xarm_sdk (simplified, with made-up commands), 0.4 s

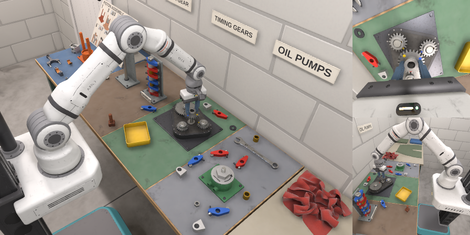R 663 -7 109, 0 1 -100, -98 19 1, 36. Base. Camera 0 -792 1009, 43 59 -68, 81 -58 1
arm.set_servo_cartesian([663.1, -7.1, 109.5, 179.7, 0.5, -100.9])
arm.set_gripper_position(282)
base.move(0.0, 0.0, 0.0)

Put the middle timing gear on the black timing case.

arm.set_servo_cartesian([662.9, -7.6, 100.1, 179.7, 0.5, -100.9])
arm.set_gripper_position(220)
